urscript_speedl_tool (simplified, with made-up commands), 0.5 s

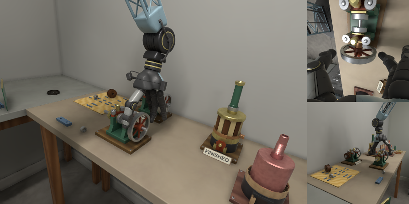R -18 285 555, -14 97 -20, 56 24 79, 121, tips 0 -74 177, 30 120 161, 0 70 179, -30 116 164. Base. Camera 1253, 3 36 93, 100 -9 0

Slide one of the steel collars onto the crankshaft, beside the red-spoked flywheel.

speedl(in_tool([0.078, 0.003, -0.111, -0.04, -0.01, -0.02]), a=5)
rq_move(79)
set_thumb([0.000, 0.011, -0.001])
set_index([0.000, 0.002, -0.002])
set_middle([0.000, -0.026, -0.001])
set_ring([0.000, 0.005, -0.004])
set_base([0.000, 0.000, 0.000])
